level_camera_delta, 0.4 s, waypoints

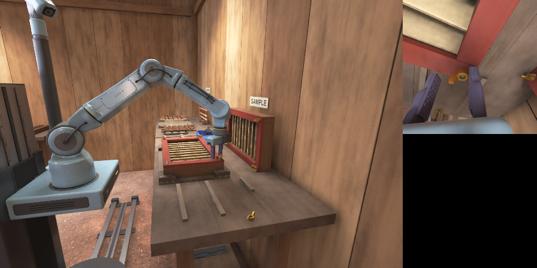R 84 289 834, -1 100 0, 66 1 75, 44. Base. Camera 391, 0 23 97, 100 0 0

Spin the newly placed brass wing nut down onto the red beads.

R514501476500491500500 B500500500
